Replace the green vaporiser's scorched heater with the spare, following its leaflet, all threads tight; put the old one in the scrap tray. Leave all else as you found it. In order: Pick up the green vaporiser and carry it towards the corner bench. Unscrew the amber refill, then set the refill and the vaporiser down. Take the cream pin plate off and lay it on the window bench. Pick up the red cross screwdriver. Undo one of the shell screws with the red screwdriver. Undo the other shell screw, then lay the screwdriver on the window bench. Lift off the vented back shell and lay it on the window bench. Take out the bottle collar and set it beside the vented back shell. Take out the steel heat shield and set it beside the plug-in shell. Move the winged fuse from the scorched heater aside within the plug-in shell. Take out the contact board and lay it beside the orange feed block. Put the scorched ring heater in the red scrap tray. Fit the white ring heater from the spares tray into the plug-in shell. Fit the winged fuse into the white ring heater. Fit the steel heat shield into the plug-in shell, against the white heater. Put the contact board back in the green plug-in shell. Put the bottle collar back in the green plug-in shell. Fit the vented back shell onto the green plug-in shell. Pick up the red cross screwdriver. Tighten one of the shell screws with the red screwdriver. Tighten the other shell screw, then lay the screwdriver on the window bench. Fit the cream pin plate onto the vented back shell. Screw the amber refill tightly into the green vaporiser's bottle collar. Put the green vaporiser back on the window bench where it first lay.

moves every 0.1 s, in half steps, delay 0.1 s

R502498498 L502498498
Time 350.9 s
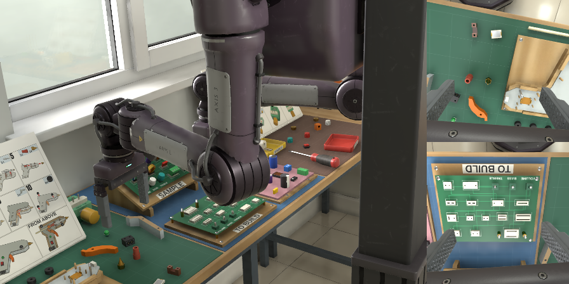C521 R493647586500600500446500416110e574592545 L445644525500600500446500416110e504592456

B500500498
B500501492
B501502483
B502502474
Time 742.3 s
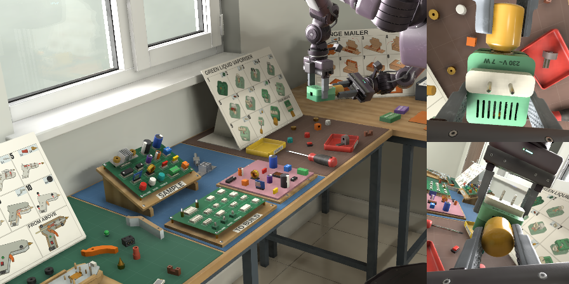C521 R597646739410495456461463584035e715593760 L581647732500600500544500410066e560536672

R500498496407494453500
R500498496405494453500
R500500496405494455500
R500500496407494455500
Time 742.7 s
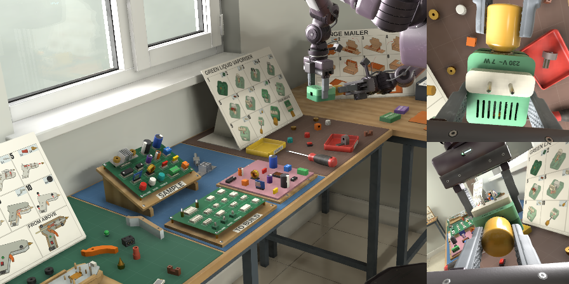C521 R597646739410495456460551576035e720598757 L581647732500600500544500410066e560536672

R500498498407494453500
R500498498407494453500
R500498496405494455500e501514490
R498498496405494455500 L500498498500502500500
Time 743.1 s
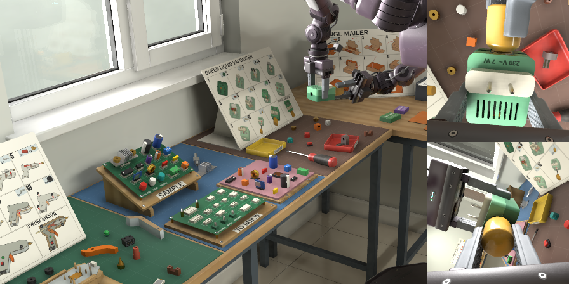C521 R597646739410495456485597518035e722601754 L581647732500600500544500410066e560536672

R498498496407492455500
R500498496407492455500
R500498496407494455500 L500498496
R500498496405494455500
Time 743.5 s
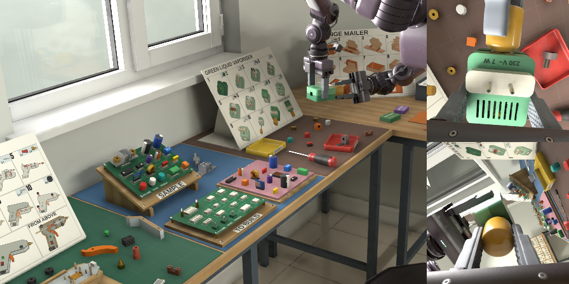C521 R597646739410495456516589456035e724603752 L581647732500600500544500410066e560536673

R500498496405492455500
R498498496407492455500
R498498498407494453500
R500498498405494453500e497514490
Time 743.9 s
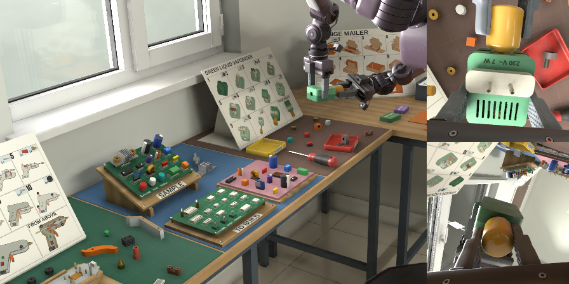C521 R596646739410495456542518411035e725608747 L581647732500600500543500410066e560536672

R500498496405494455500
R500498498407494455500
R500498498407494455500
R500498498405494455500
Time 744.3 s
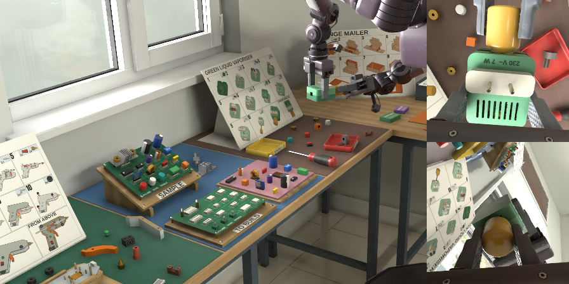C521 R597646739410495456538441429035e725612743 L581647732500600500543500410066e560536672

R500498498405494455500
R500498498407494455500
R500498498407494455500
R500500496411494457500e489516485
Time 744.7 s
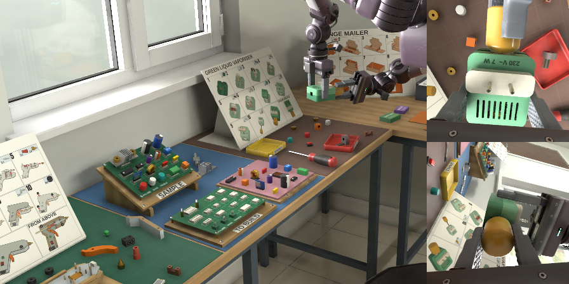C521 R597646739411494456511401490036e724617738 L581647732501600499543499410066e560536673

R500500496442496472500
L500498500506500504500
R500498498494500496500
hold
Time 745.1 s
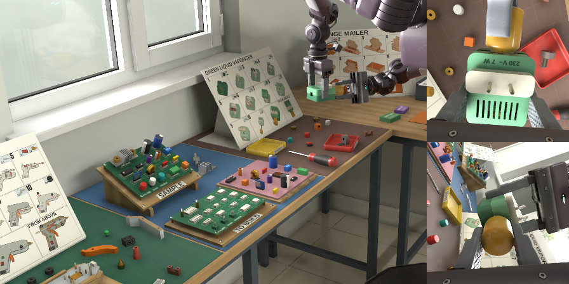C521 R597646739411494455495403523036e724618737 L581648732501600499543499410066e560536673

hold
R498498498496500498517 L498498500
hold
R500498496
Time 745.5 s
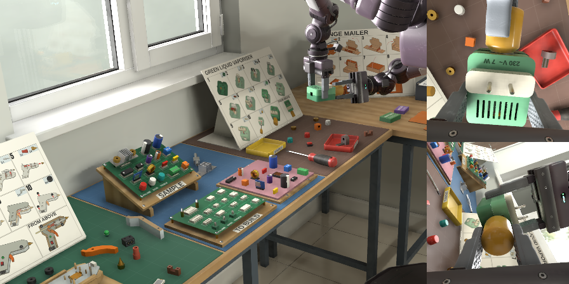C521 R596646739411494455495403523035e724618737 L581647732501600499543499410066e560536673

hold
hold
R500498496498500498500
hold
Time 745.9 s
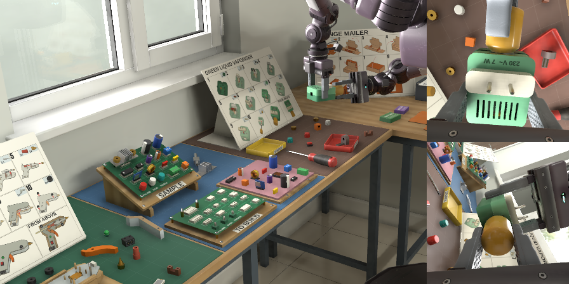C521 R596646739411494456495403523044e724618737 L581647732500600500543500410066e560536673

hold
R504500500
R521500510
R543500519
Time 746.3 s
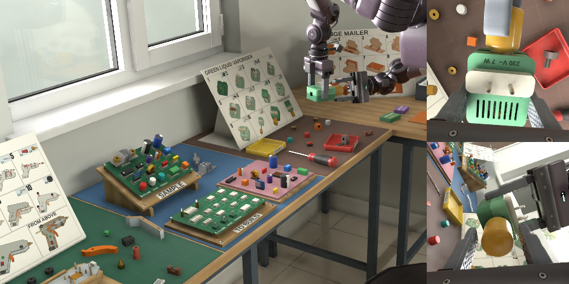C521 R598646740411495456494403524052e725617737 L581648732499600501543501410066e560536672

R562502527 L502496498500500498500
R572504531
R566502531 L500498496
R558502526 L500498496500496500500
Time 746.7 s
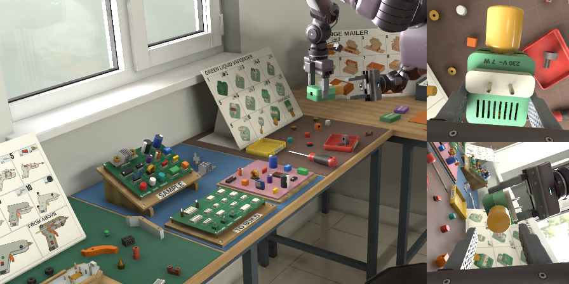C521 R613647747410495456494403524052e734612738 L581647732500600501543501410066e560536672

R547500520 L498498496500476500500
R537498515 L498498498500454500500
R519488507 L500498498500432498500
R506478500 L500498496500416498500
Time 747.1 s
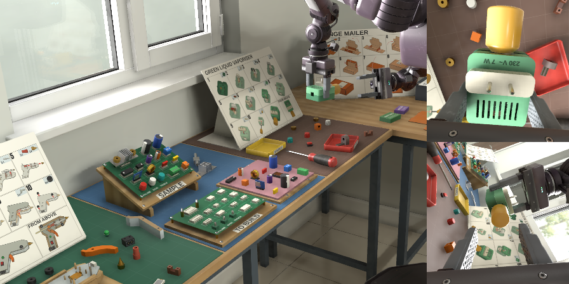C521 R621646751411495456494403524052e738608738 L581647732500600500570500429066e558539672

R500474496 L500498496500408500500
R500478496 L500498496500404500500
R500486498 L500498498500402500500
R500494498 L500498498502406500500e494522500
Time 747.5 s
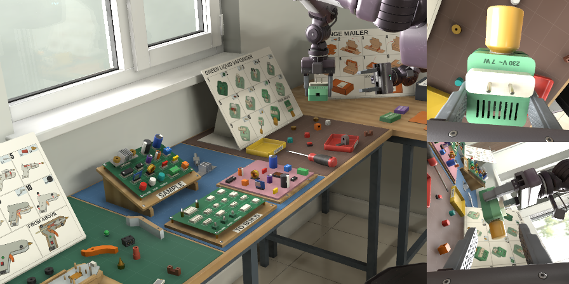C521 R621642751411495456494403524052e740607738 L581647732500600500600500495066e555545670

L500498498502418500500
L500498496500434500500
L500498496500462500500
hold
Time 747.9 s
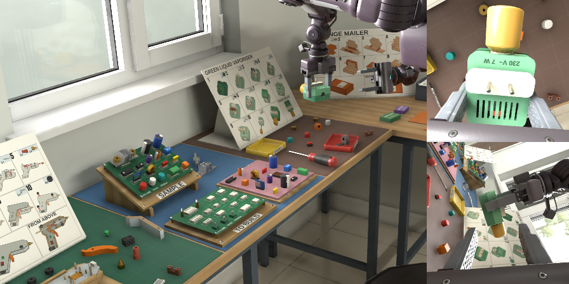C521 R621642751411495456494403524052e740607738 L581647732500600500591500541066e554548670

hold
hold
B498502498
B496507496
B493512493
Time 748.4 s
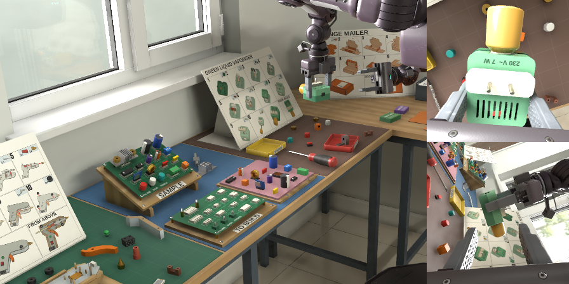C521 R621642751410494456494403524052e740607736 L582648732500600500591500542066e553548669

L498496494502498500500 B490516490
B486520486
B484525483
B481529481
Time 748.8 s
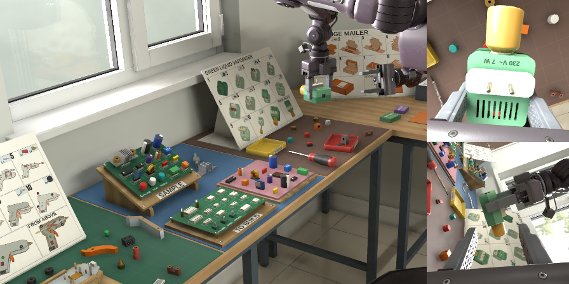C521 R622642743409495459495403524052e740607723 L581647726500600500592500540066e551548663

B479533478
B477537476
R498498496 B475541473
B472544471
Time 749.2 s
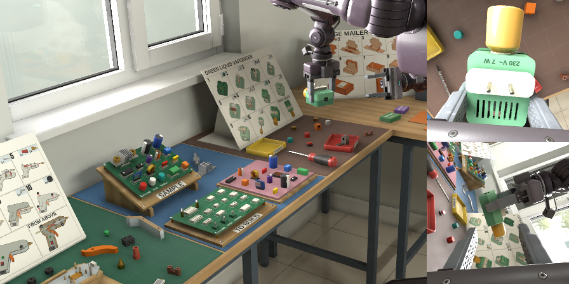C521 R623642729406494466497403525052e739607699 L581647714500600500594500533066e546548654

B470547469
B469550467
B468553466
B466555464
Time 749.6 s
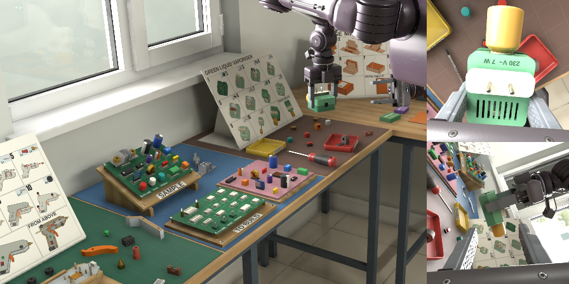C521 R622642709403494475499403525052e735607667 L580647699500600500597500524066e538548642

B465557463
B464559462
B463560461
B463561460
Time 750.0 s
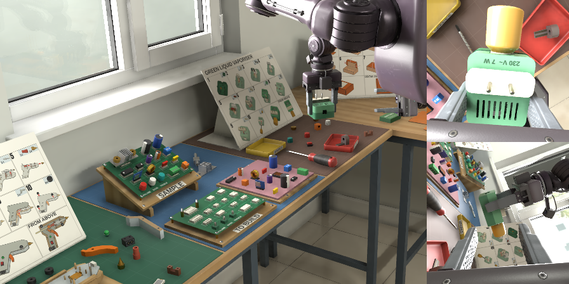C521 R619642686401494487502403525052e726607630 L575647680500600500599500512066e527548629

B463562460
B462562460
B462561460
B463560460
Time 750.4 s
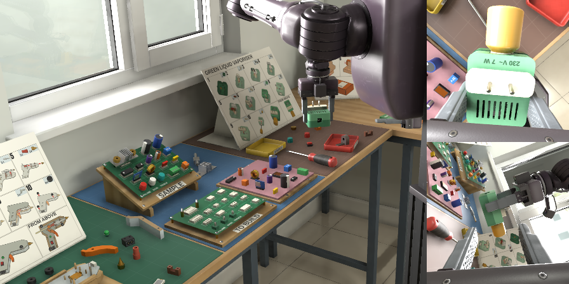C521 R612642662400495499505403524052e711607593 L568647661500600500600500500066e514548616

B464559461
L498498500 B465558462
B465557463
B466555465
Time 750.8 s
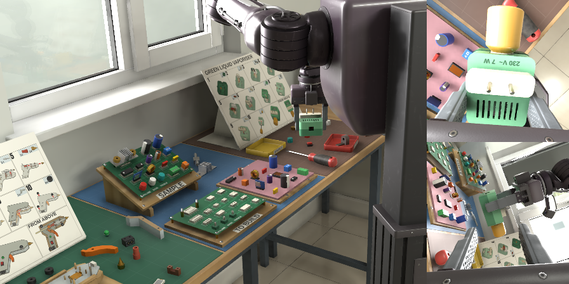C521 R604642639401494511508403524052e693607559 L560647645500600500599500487066e501548606

B468552466
B469550467
B471547469
B473543472
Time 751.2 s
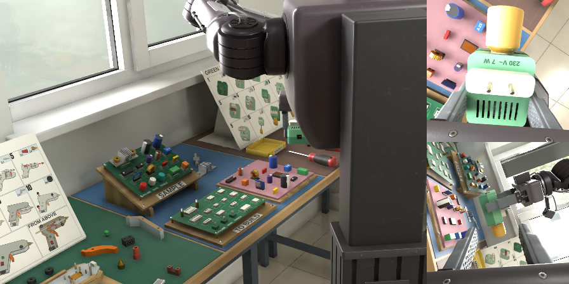C521 R593642620403495522510403523052e675607532 L550647630500600500597500477066e488548599

B475540474
B477536476
B479532478
B482529481
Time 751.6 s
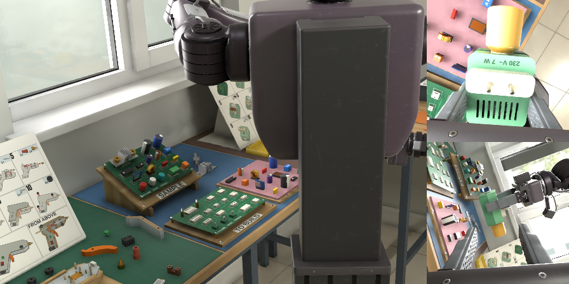C521 R584642607405495529512403522052e660607514 L542647621500600500595500469066e478548594

B485524484
B487520487
B490515490
B493510493
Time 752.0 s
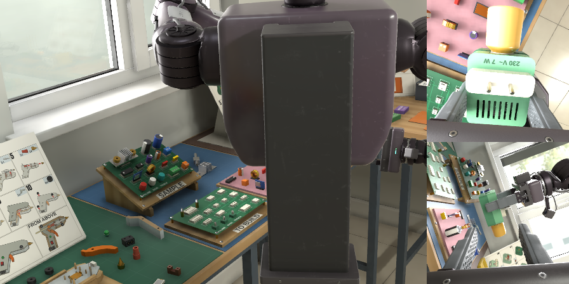C521 R578642600406495534513403521052e650607504 L537647615500600500594500465066e473548592

B496506497
hold
hold
hold
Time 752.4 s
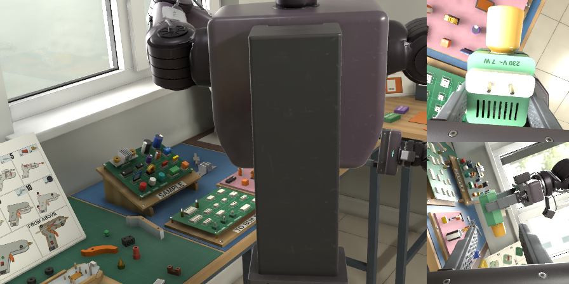C521 R577642598406495535513403521052e649607502 L536647614500600500593500464066e472548591

hold
hold
hold
hold
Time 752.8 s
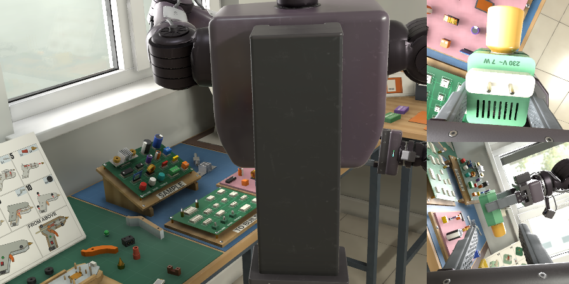C521 R577642598406495535513403521052e649607502 L536647614500600500593500464066e471548591

hold
L477498492500474500500
L455498485500450500500
L447500482500440498500
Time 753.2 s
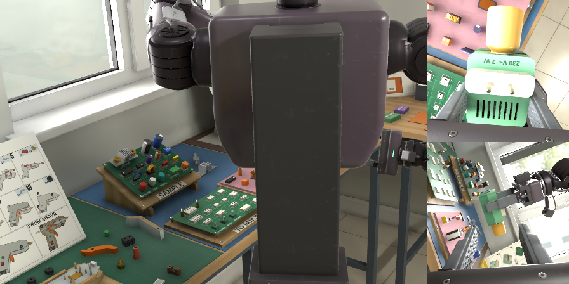C521 R578642598406494535514403521052e649607502 L533647613500600500597500478066e466549591

L445500484500438498500
L445500484500438500500
L447500484500438500500
L447498484500438500500e455494483
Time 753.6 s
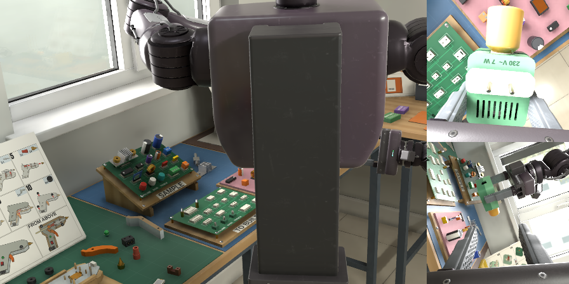C521 R577642598406495535513403521052e649607502 L521648610500600501597499525066e453553588

L447498482500438500500e461480481
L447498482500438500500
L447500484500438500500
L445500484500438500500
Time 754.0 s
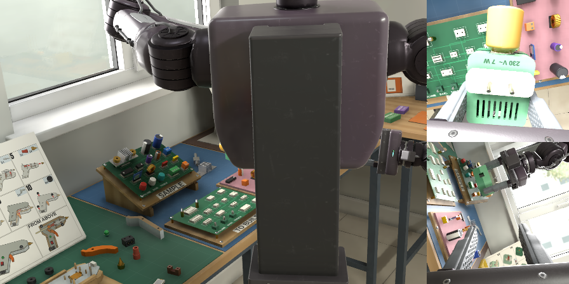C521 R577642598406495535513403521052e649608502 L509648606501600501574499567066e443551583

L445500482500438500500
L447500482500438500500
L447500484500438500500e460504471
L447500484500438500500
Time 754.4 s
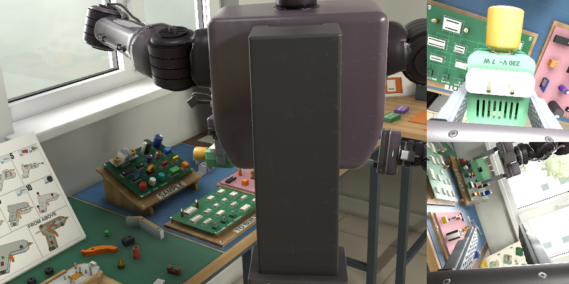C521 R577642598406495535513403521052e649607502 L498648603501600501534499594066e432553576

L447498482500438500500
L447500482498438500500
L449500484498438500500
L447500484498438502500
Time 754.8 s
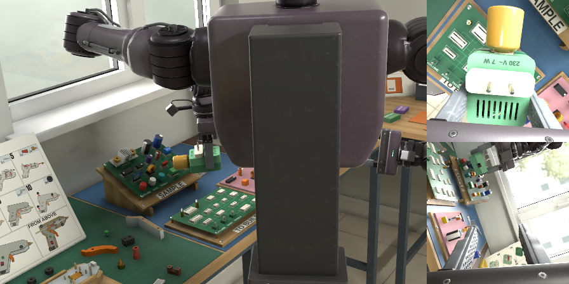C521 R577642598406495535513403521052e649607503 L487649600501600501492500600066e425555569

L445498482498438502500
L445498480498438500500
L445500482498438500500
L445500482498438500500
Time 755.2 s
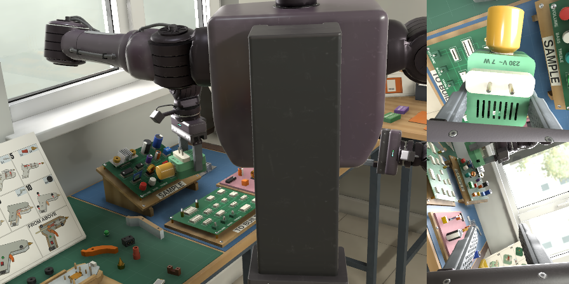C521 R577642598406495535513403521052e649607503 L474649596501600499441501581066e415558556

L447500482498440502500
L447500482496440502500
L447500482496438500500
L445498482498438500500
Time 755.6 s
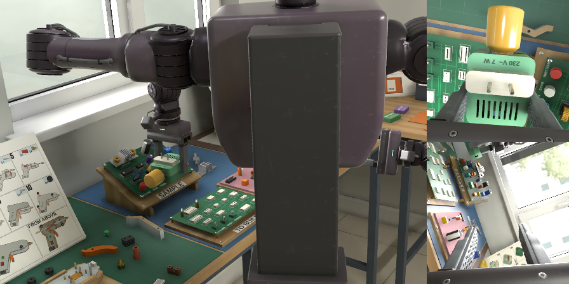C521 R577642598406495535513403521052e649607503 L462649592501600497410502544066e409560544

L445498482498438500500
L447500482496438500500
L447500482496438500500
L443500486498438500500
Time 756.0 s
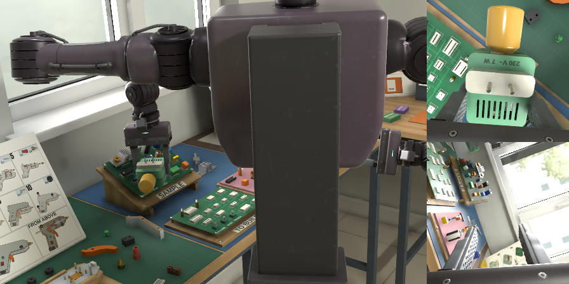C521 R577642598406495535513403521052e649607503 L450650588503600496400503496066e406561533

L441500488498438500500
L434502493496438500500e497508464
L426506500496440502500e500508474
L415510514498446502500e501504488
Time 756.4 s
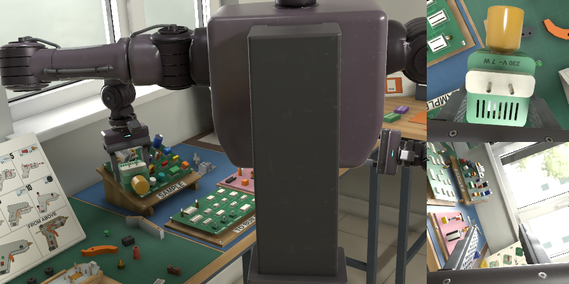C521 R577642598406495535513403521052e649608503 L435651587506600496414503450066e404562524

L408512527498452500500e502500506
L409516539498466500500
L414518550500480502500
L418520554500488502500
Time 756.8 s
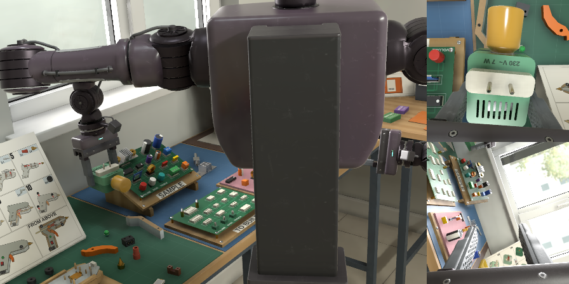C521 R577642598406495535513403521052e649608503 L415654594507600496434502425066e405562529

L422524554500494502500
L432542545500496502500
L447560532
L467568516502498500500
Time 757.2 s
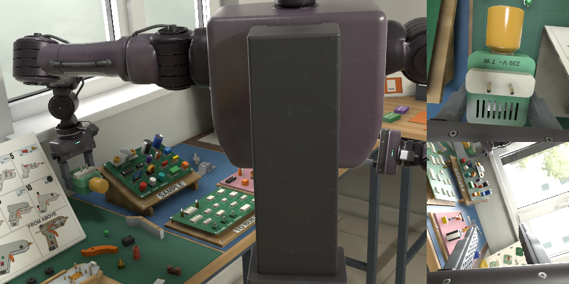C521 R577642598406495535513403521052e649608503 L398663605507600496438501421066e409562544

L484568503502500500500
L494560496
L502550496e516514527
L504536496
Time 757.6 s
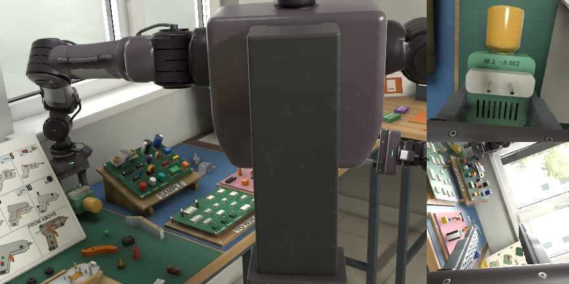C521 R577642598406495535513403521052e649607503 L394678606507600496439501421066e412567551

L502522498
L502510496
hold
hold
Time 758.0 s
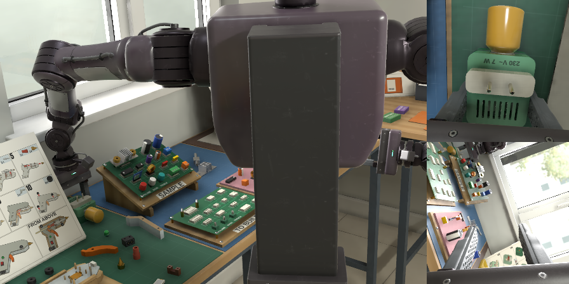C521 R577642598406495535513403521052e649607503 L394682606506600497438501421066e413568552

L500502496500500500514
hold
hold
hold
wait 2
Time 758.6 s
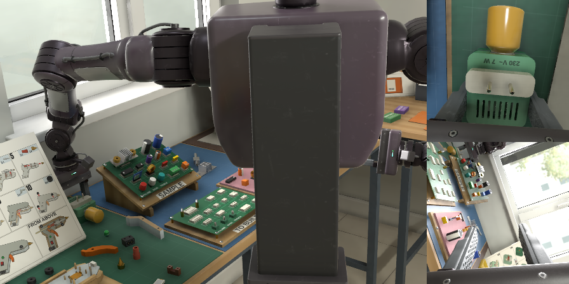C521 R577642598406495535513403521052e649607503 L394683606506600497438501421079e413568552

L502494498
L502476498
L502454498
L504432496
